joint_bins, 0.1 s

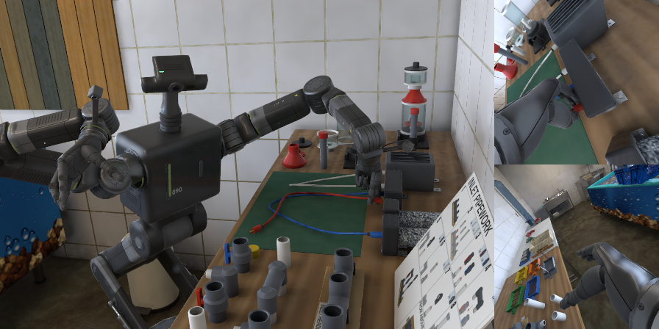R joints 37 118 20 139 -103 102 -19, 361 -415 306, 87 -10 -48, -16 -98 -7, 96, tips 15 -12 123, 21 106 124, 4 106 125, -13 107 122, -28 104 102. L joints 132 42 -129 84 -76 99 -27, 528 350 39, 12 -18 -98, 52 -83 22, 0, tips 4 -41 121, 25 -56 126, 6 -51 124, -11 -43 56, -22 -42 51. Torso joints 169. Base. Camera 1239 -805 669, -69 64 -35, 70 71 -7

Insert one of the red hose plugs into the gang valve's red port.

128 128 128 128 128 128 128 255 128 128 128 128 128 128 128 128 128 128 128 128 128 128 128 127 127 128 127 128 128 128 0 128 128 128 128 128 128 128 128 128 128 128 128 128 128 128 128 128 128 128
